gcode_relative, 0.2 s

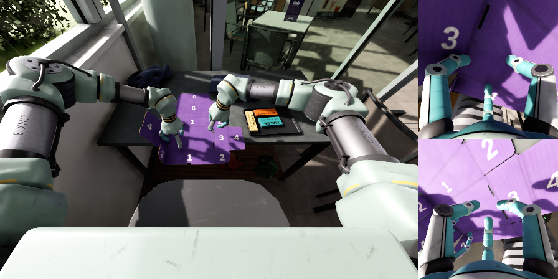R 557 -22 876, 13 21 -97, -87 -45 -22, 34, tips 0 -26 144, 22 13 144, -20 11 143. L 505 166 830, -1 0 -100, 87 -50 -1, 73, tips 0 45 147, 39 -22 146, -39 -22 147. Base. Camera 100 1 1401, 58 0 -82, 0 -100 0

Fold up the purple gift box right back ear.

T1 G91 G1 X18.4 Y-19.2 Z7.2 A5.5 B-3.1 C-0.8 S52.0
T1 M100 (index) -2.3 -1.7 0.3
T2 G91 G1 X1.1 Y-0.4 Z-14.5 A-0.1 B-0.5 C0.0 S73.7
